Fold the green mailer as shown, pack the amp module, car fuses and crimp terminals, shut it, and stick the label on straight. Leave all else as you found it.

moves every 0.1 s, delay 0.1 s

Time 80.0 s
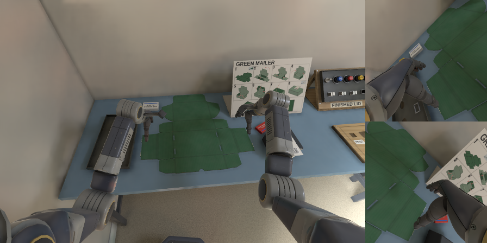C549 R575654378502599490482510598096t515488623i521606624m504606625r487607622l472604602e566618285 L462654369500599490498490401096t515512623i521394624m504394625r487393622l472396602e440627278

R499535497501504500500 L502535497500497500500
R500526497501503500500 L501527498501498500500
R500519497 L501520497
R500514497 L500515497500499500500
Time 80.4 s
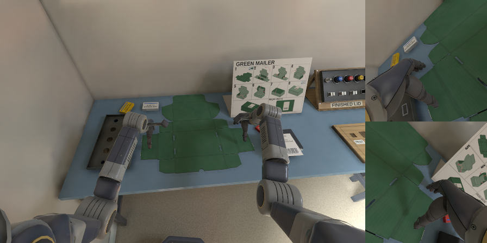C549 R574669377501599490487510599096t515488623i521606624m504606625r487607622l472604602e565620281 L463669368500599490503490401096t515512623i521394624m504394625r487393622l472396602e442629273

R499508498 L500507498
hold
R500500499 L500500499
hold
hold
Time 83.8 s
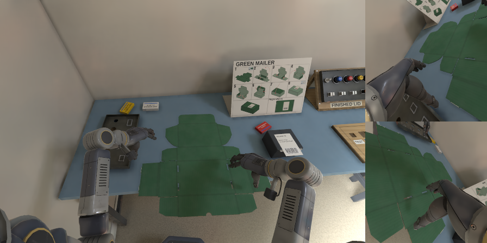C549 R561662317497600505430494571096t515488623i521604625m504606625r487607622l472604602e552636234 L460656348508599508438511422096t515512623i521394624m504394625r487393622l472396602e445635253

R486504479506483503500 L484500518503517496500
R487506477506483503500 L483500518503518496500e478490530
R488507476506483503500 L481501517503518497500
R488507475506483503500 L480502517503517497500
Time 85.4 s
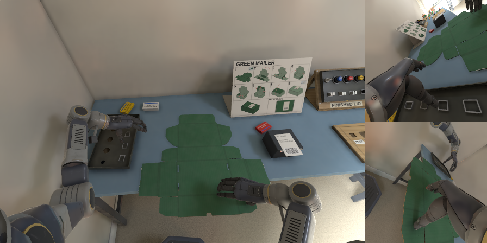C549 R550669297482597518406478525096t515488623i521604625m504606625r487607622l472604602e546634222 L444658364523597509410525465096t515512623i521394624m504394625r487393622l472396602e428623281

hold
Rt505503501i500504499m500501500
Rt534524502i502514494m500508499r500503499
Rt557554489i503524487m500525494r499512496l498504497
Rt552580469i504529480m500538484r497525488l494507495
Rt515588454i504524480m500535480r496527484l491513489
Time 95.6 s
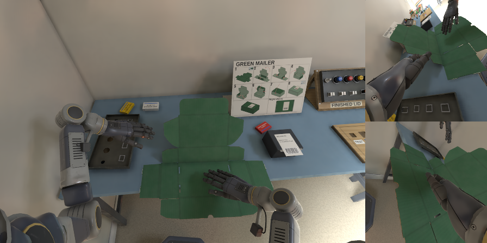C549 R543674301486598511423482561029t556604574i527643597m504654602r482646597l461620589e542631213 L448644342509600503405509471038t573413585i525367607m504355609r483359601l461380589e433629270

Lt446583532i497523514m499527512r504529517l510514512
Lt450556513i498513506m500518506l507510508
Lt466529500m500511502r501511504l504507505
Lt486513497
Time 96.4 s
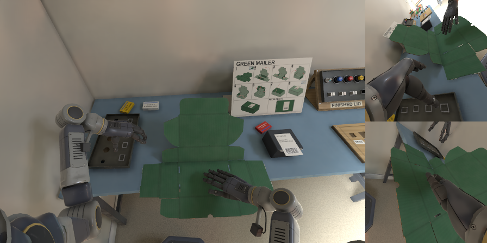C549 R543674301486598511423483561029t556604574i527643597m504654602r482646597l461620588e542630212 L449644341509600502405509471096t516512623i521398625m504393625r488392621l471396602e434629270

B471469510
B465462512
B460457514
B458455514
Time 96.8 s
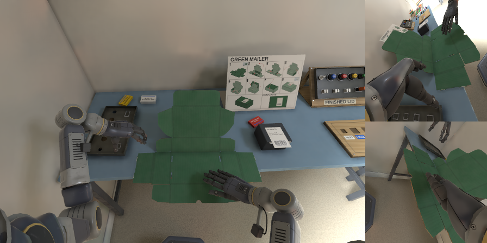C549 R543674301486598511423482561029t556604574i527643597m504654602r482646597l461620588e540630215 L449644341509600503405509471096t515512623i521398625m504393625r488392621l472396602e432629273

R500500500500499500500 B458455514
B461458514
B464462513
B469467511
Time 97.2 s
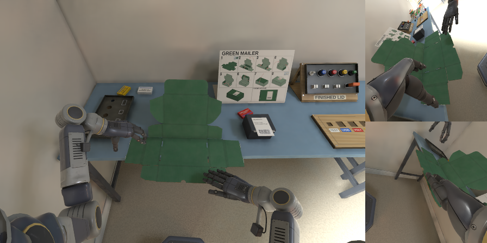C549 R543674302486598511423482561029t556604574i527643597m504654602r482646597l461620588e540631216 L448644342509600503405509471096t515512623i521398625m504393625r488392621l472396602e431629274

B476474508
B484483506
L498501501 B493493503
hold
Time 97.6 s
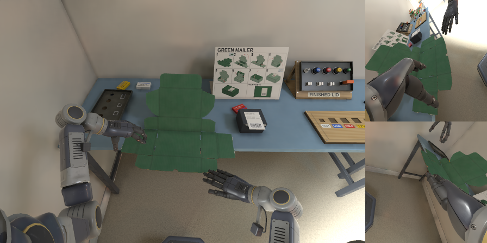C549 R542674302485598511423482561029t556604574i527643597m504654602r482646597l461620588e541631215 L448643342508600503405509471096t515512623i521398625m504393625r488392621l472396602e432629272

hold
hold
hold
hold
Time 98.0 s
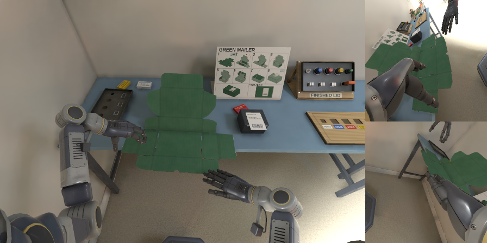C549 R543674301486598511423482561029t556604574i527643597m504654602r482646597l461620588e543631213 L449644341509600503405509471096t515512623i521398625m504393625r488392621l472396602e434629270

R491500499 L516499515500501501500t500494501i500505500m500507500r500508500l500505503
R480500500 L530500534500503502500t500488501i500510500m500512500r500513500l501509505
R476500501 L535501540499504503500t500488501m500512500r500513500l501509504
R477501501 L536501539499504503500t500487500i501505498m500512500r500513500l501509504
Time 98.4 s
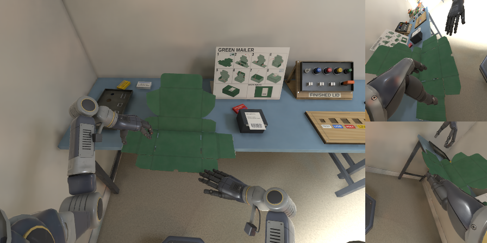C549 R537674302486598511423482561029t556604574i527643597m504654602r482646597l461620588e542630212 L457644351507600502404507473084t515504624i520407627m504402625r488403621l472402606e433627276

R477501499 L536501538500505503500t500488500i500507499m500512500r500512500l500507503
R477501498 L536501535501505503500t500494500i500502500m500501500r500505500
R478501499 L532501527501505503500t501480499i500511500m500505499r500504500l500506501
R478501500 L526502519500504503500t500499500i500501500m500501500
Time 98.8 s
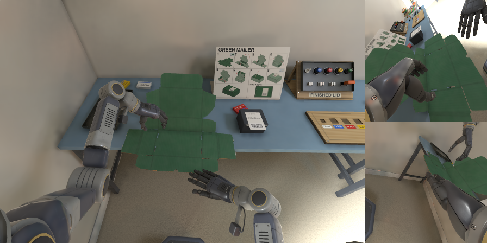C549 R527675302486598511423483561029t556604574i527643597m504654602r482646597l461620588e543629208 L472645367502600500402502480065t515492624i521412625m504412625r488414621l472411609e436618291

R477502500 L520504510500503502500t501485499i500509500m500507500
R477503499 L515504502t499507500i500499500m500502500
R479504499500501500500 L513506499
R480504499 L512508499i500498500
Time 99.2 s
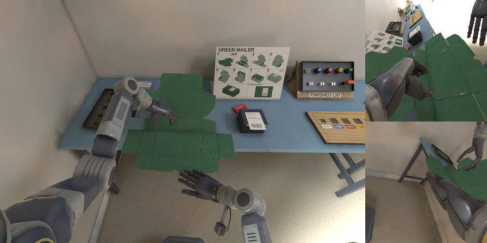C549 R517676302486598511423483561029t556604574i527643597m504654602r482646597l461620588e544629207 L480647371499600500401499484051t515484624i521418626m504417625r488416621l473414609e440613297

R481504499 L511510499
R482505500 L510511498
R484506500 L508513499
R485506499501500500500 L507515499
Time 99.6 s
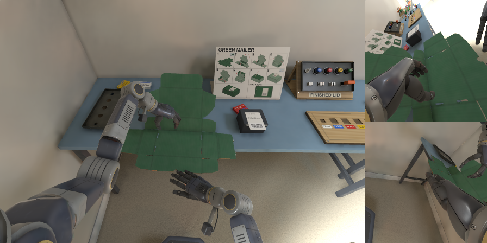C549 R509679302486599510423483561029t556604574i527643597m504654602r482646597l461620588e546629207 L485652371500600500401500484058t515490624i521417626m504416625r488416621l473414609e442614297

R487509498 L505516499
R488513497e498500501 L503519499
R489517496 L502525499
R491519496 L501531499
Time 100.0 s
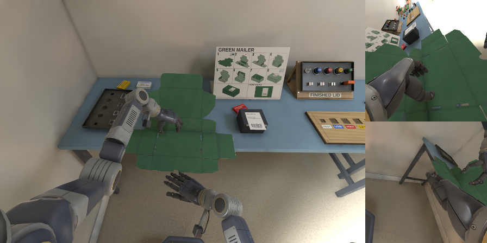C549 R503684302486598511423483561030t556604574i527643597m504654602r482646597l461620588e546629207 L487660371500600500401500484058t515490624i521417626m504416625r488416621l473414609e444615296

R494519498 L500531498
R498518502 L500527499
R500515509 L500520499
R501511517 L500513499
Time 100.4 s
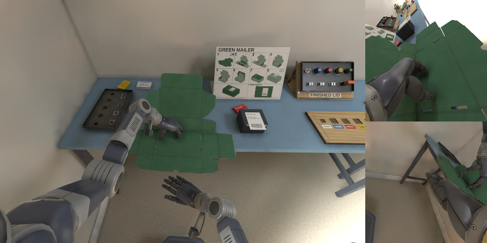C549 R501692302486598511423483561029t556604574i527643597m504654602r482646597l461620588e547630209 L487672371500600500401500484058t515490624i521418625m504417625r488416621l473414609e446616296

R502505526 L499514498
R502497531 Li499498500
R501483520
R501471507 Lt499498501
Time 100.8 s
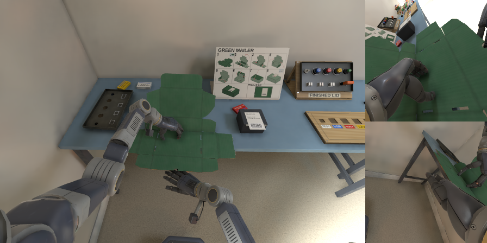C549 R501693314486598511423483561029t556604574i527643597m504654602r482646597l461620589e551634221 L487673372500600501401500484059t516491624i521418625m504417625r488416621l473414609e446615298

R500465506l499503496 Li499497501
R501465512l499504495 Lm500500501
R502469520l499504494 Lt499498501
R502474526l498504493 Lt499498500i499496500
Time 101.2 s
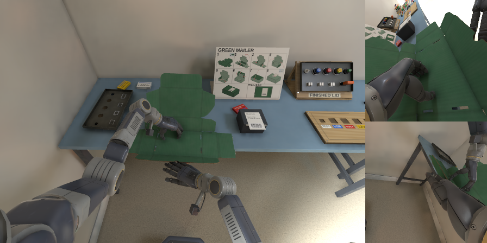C549 R501680317486598511423483561030t556604574i527643597m504654602r482646597l462619590e552634224 L487672373500600501401500484058t515490625i521418626m504416625r488416621l473414609e446615298

R502480533l497506491
R502487536r500499500l496506490
R502496534r499500499l496506490 Li500496500
R502503530r499502498l496503492 Lt498498500m500501500
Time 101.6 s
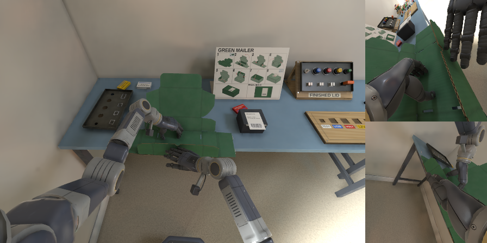C549 R502673330487598511423483561030t556604574i527643597m504654602r483644599l462622586e557636238 L487673373500600501401500484058t516490624i521418625m504416625r488416621l473414609e446615298

R502506521r498502497l498501498 Li500496500
R501506513l500499503
R501504507r495502497l501499504 Li500495500
hold
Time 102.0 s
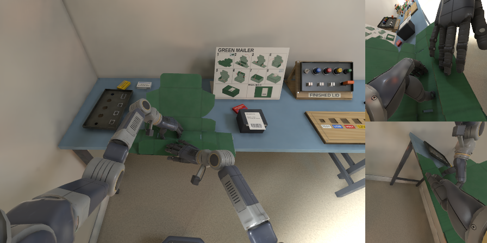C549 R503675338486598512423482561030t556604574i527643597m504654602r487642601l459624583e560635247 L487673373500600501401500484058t515490624i521417625m504416625r488416621l473414609e446615298

Rr494503495l501499502
Rr493504494 Lt498498500
Rr493504494
R500502498r492504493 Lm500502500
R500499480r491504492 Lm500502501
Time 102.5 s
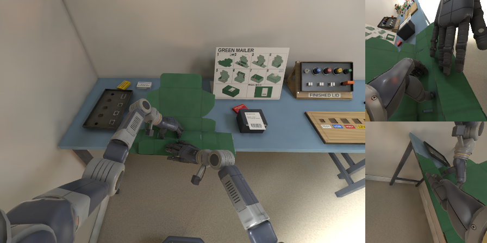C549 R503675338486598512422481560030t556604574i527643597m504654602r487642601l460623585e560635247 L487673373500600501401500484059t515490624i521417625m504416625r488416621l473414609e446615298

R501497460r491505491
R510507454r493504492 Lm500502501
R521519460r496503493 Li500495501m500502501
R530516474498503499500r500501498
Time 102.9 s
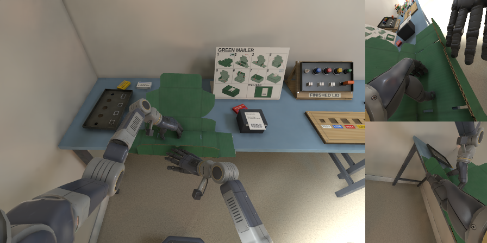C549 R504675324486598512423481561030t556604574i527643597m504654602r478648591l460623585e554635231 L487673373500600501401500484060t516490624i521416625m504416625r488416621l473414609e446615297

R533504487497505498500r505498504 Lt497497501
R531483500497507497500r506497507 Lt497497500i501497500
R527464511496509496500 Lt498497500i501496500
R526457517496509496500r502497504 Lt499493500i500501500m500503500
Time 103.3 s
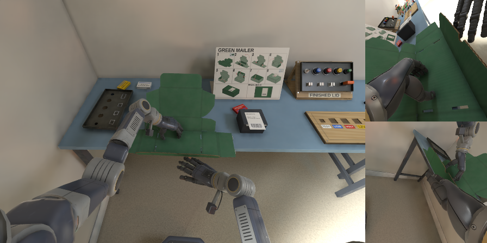C549 R518676317489599511427485567030t556604574i527643597m504654602r480648592l460623585e548633220 L487672373500600501401501484059t515490625i521415626m504416626r488416621l473414609e446615297

R527458521496510497500r500499502 Lt500487499i500504499m500504499
R530463525496511497500r499499502 Lt500484498i500506499
R531469529496511497500r500499501 Lt500485499
R531473534497511498500 Lt500489499i500506500m500501500
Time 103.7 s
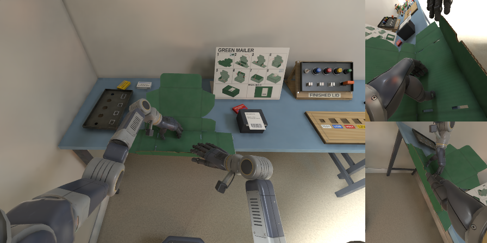C549 R530658325495600506438492578030t556604574i527643597m504654602r482646596l460623585e554636232 L487673373500600501401500484058t516489624i521414625m504419625r488416621l473414609e446615297

R532477537497511498500e526496546 Lt500494500m500499500
R532481540497510498500e527492546 Lt500498500i500505500
R530485539497509498500 Lt500500501i500504501m500498501
R517491525499506499500 Lt500501501i500503501
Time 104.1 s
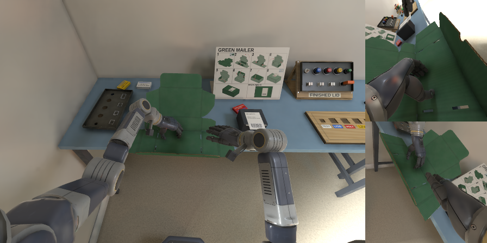C549 R545647341499600502451498587030t556604574i527643597m504654602r482644597l460623585e564634252 L487672372500600501401500484053t516485624i521415625m504419625r488416621l473414609e446615297

hold
R499500500 Lt499501500i499501500m500498500
hold
hold
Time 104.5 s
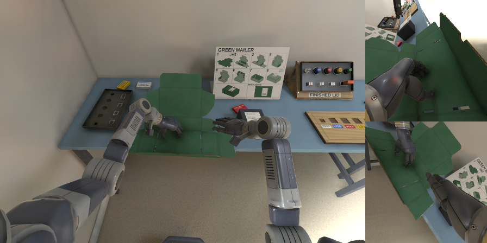C549 R549645347500600501456499590030t556604574i527643597m504654602r482645597l460623585e567632258 L487672372500600501401500484054t516486624i521416626m504419625r488416621l473414609e446615297

Li500501500
R498501501 Lt500502500
hold
R498501501
hold
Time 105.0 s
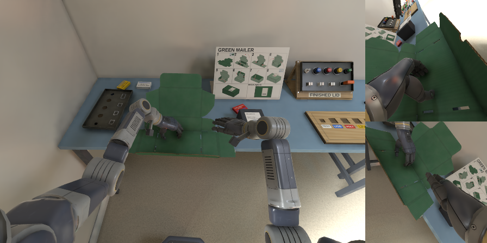C549 R549645347500600501456499590030t556604574i527643597m504654602r482645597l460623585e567632258 L487673372500600501401500484055t516487624i521416625m504418625r488416621l473414609e446615297

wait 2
Rt508494503i499496505m500498502
Rt522470519i497486515m500489511r501496505l500499501
Rt516440537i496476521m500472519r502488511l503495506
Rt484416546i496469521m500461520r504474519l506491510
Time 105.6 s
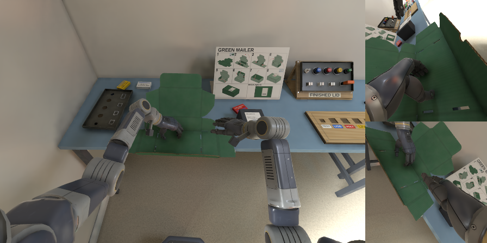C549 R549645347500600501456499590038t572588584i525635606m504647609r483642600l460622586e567632258 L487673372500600501401501484055t516487623i521416625m504418625r488416621l473414609e446615297

Rt445414532i497477513m500469512r504470518l510485514
Rt447445515i498487506m500482505l508489509
Rt468468499m500492501r501487505
Rl502496503
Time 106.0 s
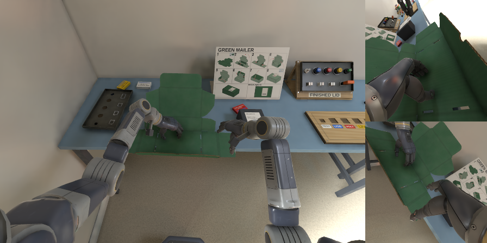C549 R549645347500600501456499590096t525497626i521607624m504610626r487611620l470608600e567632258 L487673372500600501401501484055t516487623i521416625m504418625r488416621l473414609e446615297

R500500503t492500499i500496501m500494500r500494501l501495504
R505501520t494513501i500489502m500487500r500487501l502489506
R510503540499499500500t495516501i500487501r500487500l501491505
R510507550t499512500i500488500m500489500r500488500l501494503
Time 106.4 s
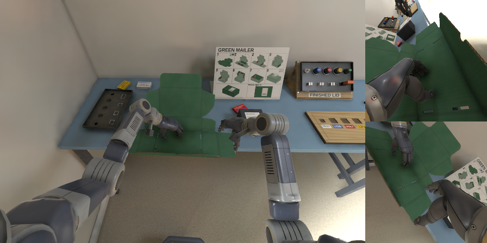C549 R551645353500600501456500590085t516498625i521598626m504598626r487599622l472599605e568631261 L487673373500600501401501484055t516487623i521416625m504418625r488416621l473414609e446615297

R508510552t500509500i500491500m500488500r500488500l500493503
R506514550t500505500i500497500m500489500r500494500l500490503 Lt499502501
R504517547i500496500m500495500r500495500l500491502
R500522543501499500500m500498500r500497500
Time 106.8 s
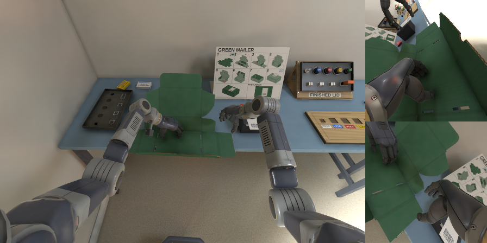C549 R554650375500600499455501589062t515509625i521588626m504585626r487587622l472588609e572622278 L487673372500600501401500484055t516487624i521416625m504418625r488416621l473414609e446615297

R497526539t500501500i500497500
R494527529t500502500i501500500m500499500
R492524518t500510499i500496500m500496499
R493519508t500502500i500499500m500499500
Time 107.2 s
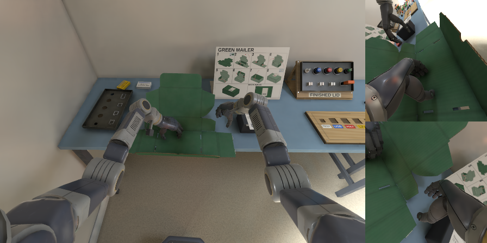C549 R553661390499600499454501589058t515511625i521585626m504584625r487584622l472586609e570612290 L487672372500600501401500484055t516487624i521416625m504418625r488416621l473414609e446615297

R495512501t500498500i500499500
R497509498
R497507498
R497505497
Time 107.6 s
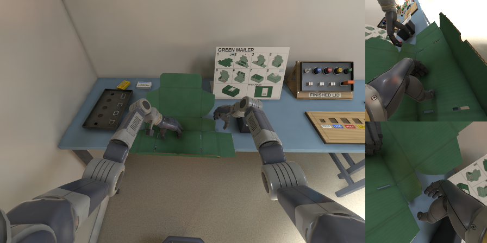C549 R551666390500600500454500589057t515511625i521583626m504583625r487584622l472586609e568611292 L487672372500600501401500484055t516487624i521416625m504418625r488416621l473414609e446615297

R497504496t500499500
R498504495
R497503493
R494500487
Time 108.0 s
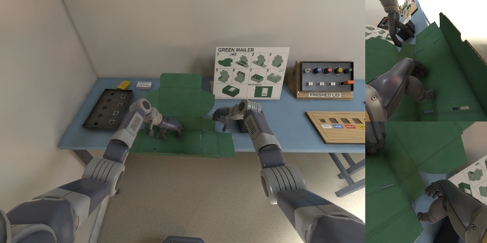C549 R550668388500600500454500589057t515511624i521583626m504583625r487584622l472586609e568613290 L487672372500600501401500484055t516487624i521416625m504418625r488416621l473414609e446615297

R492498480
R489494472
R486491465500500500500
R477490466500500500500
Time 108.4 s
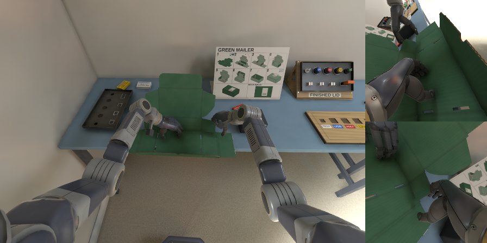C549 R546666378500600501454499589058t515511624i521584626m504583625r487584622l472586609e568620281 L487672372500600501401500484055t516487624i521416625m504418625r488416621l473414609e446615297

R469489472501502500500i500499500
R461493482503505501500
R458498491506510503500
R458503500506513503500
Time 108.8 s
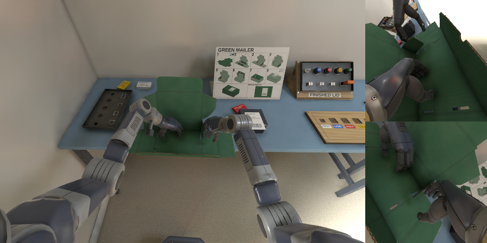C549 R533662368498600505460495592057t515511624i520583626m504583625r487584622l472586609e564628270 L487672372500600501401500484055t516487624i521416625m504418625r488416621l473414609e446615297

R462506507506516502500
R468510512505517501500i501501499
R474513515504517501500
R483511515503511501500
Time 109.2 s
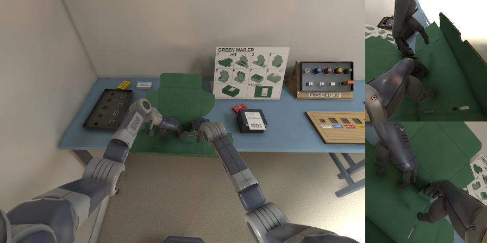C549 R517666372498599514484486598057t515511624i521582625m504583625r487584622l472586609e557629269 L487672372500600501401500484055t516487624i521416625m504418625r488416621l473414609e446615297

R492507511
R498504506501501500500
R500501502500501500500i500502501
hold
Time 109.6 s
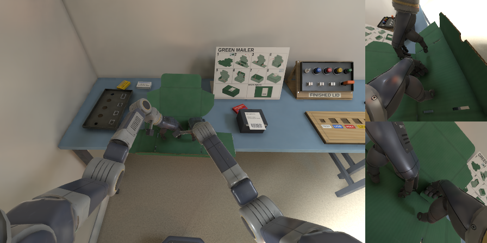C549 R514668376499599516491484598057t515510624i521583625m504583625r487584622l472586609e554628272 L487672372500600501401500484055t516487624i521416625m504418625r488416621l473414609e446615297

hold
hold
hold
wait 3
R501500499500499500500
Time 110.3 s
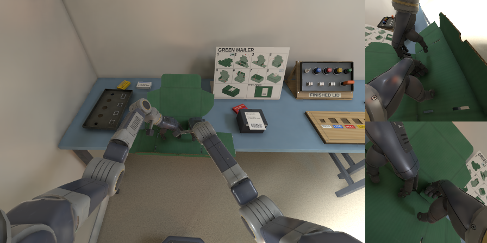C549 R514668376499599516491484598058t515510624i521584626m504583625r487584622l472586609e554628273 L487672372500600501401500484055t516486624i521416625m504418625r488416621l473414609e446615297

R511494488498494500500
R522488477497488499500
R517489482498490499500
R506496493i500499500
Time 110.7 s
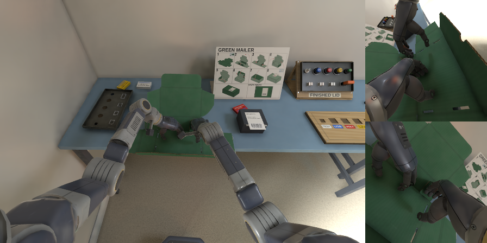C549 R519665370498599514482486597058t515510624i521584626m504583626r487584622l472586609e557630268 L487672372500600501401500484055t516486624i521416625m504418625r488416621l473414609e446615297

hold
hold
R518497498495494499500
R537493496492488498500e517496507
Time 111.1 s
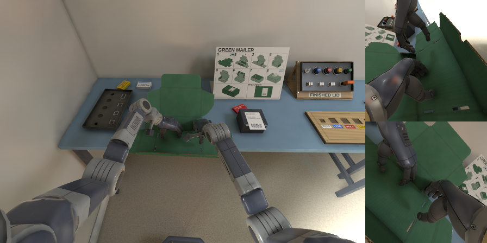C549 R521664369498599513479487597057t515510624i521583626m504583626r487584622l472586609e558630266 L487672372500600501401500484055t516487624i521416625m504418625r488416621l473414609e446615297

R546495497492489498500e519495507
R547500496494493498500
R542503483496499499500
R535505467498503500500
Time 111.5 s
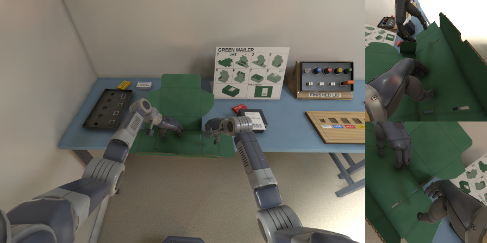C549 R539663366500600502465498593057t515510624i521583626m504583625r487584622l472586609e565629268 L487672372500600501401500484055t516487624i521416625m504418625r488416621l473414609e446615297

R525505457500505500500
R516504453500504499500
R507502450499502499500
R502501449
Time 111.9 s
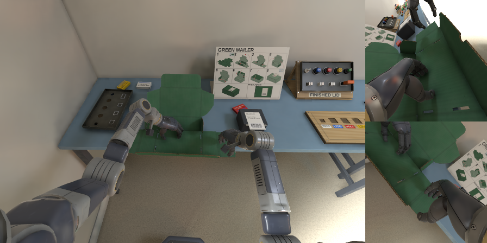C549 R551665348500600501469499595057t515510624i521583626m504583625r487584622l472586609e562634250 L487672372500600501401500484055t516487624i521416625m504418625r488416621l473414609e446615297

R498501448
R493501452
R481505471
R472509494
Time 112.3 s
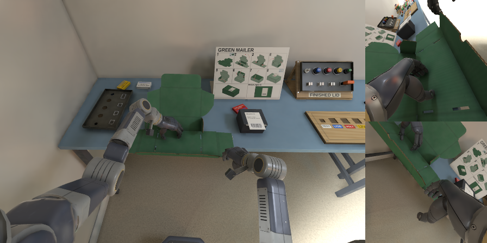C549 R551665326500600501470499595057t515510624i521583626m504583625r487584622l472586609e551635229 L487672373500600501401500484055t516487624i521416625m504418625r488416621l473414609e446615297

R479508518
R491504535
R493497541
R488491540m500501500
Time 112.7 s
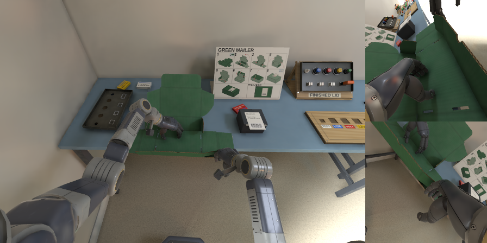C549 R543667332500600500470500595057t515510624i521583626m504583626r487584622l472586609e554636233 L487672373500600501401500484055t515486624i521416625m504418625r488416621l473414609e446615298

R477490533500502500500
R467492524501503500500
R459496512501504500500
R456500501500505500500i500501500
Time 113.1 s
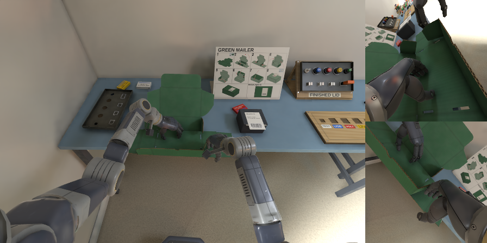C549 R534664346500600500472500596057t515510624i521582626m504583625r487584622l472586609e560635250 L487672372500600501401500484055t516487624i521416625m504418625r488416621l473414609e446615297

R459505489500505500500
R465509480500505500500i500502500
R477508480
R489506486
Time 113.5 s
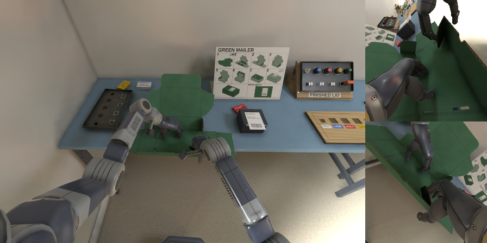C549 R516665342500600500480500598058t515510624i521584626m504583625r487584622l472586609e558635251 L487672372500600501401500484055t516487624i521416625m504418625r488416621l473414609e446615297

R497503493i500500499
Ri500499499
hold
R500501500500500500500
